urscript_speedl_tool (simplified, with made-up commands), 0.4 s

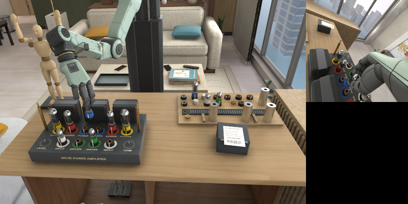R -288 494 812, 0 100 0, 55 0 -84, 21, tips 20 37 148, 32 77 149, 9 77 150, -13 51 68. Base. Camera 703, -2 53 85, 100 4 0

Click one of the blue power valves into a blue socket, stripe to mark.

speedl(in_tool([-0.060, -0.014, 0.076, -0.01, 0.00, -0.07]), a=5)
rq_move(242)
set_thumb([0.000, 0.000, 0.000])
set_index([0.000, 0.000, 0.000])
set_middle([0.000, 0.000, 0.000])
set_ring([0.000, 0.000, 0.000])
set_base([0.000, 0.000, 0.000])
